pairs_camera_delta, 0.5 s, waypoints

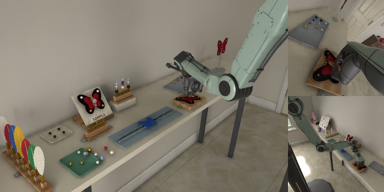R 252 -3 1471, -3 89 45, 74 -28 61, 1, tips 22 40 129, 25 67 131, 8 54 76, -13 52 67. Base. Camera 694, 3 -89 -45

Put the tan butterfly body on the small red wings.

position x=+0 y=+9 z=+5 rotation rx=+0.0 ry=+0.5 rz=+0.2 grip=-1 thumb thumb_x=+0 thumb_y=+7 thumb_z=-3 index index_x=+1 index_y=-6 index_z=-3 middle middle_x=+0 middle_y=+0 middle_z=+0 ring ring_x=+0 ring_y=-1 ring_z=+1 | base forward=+0 left=+0 turn_left=+0.0
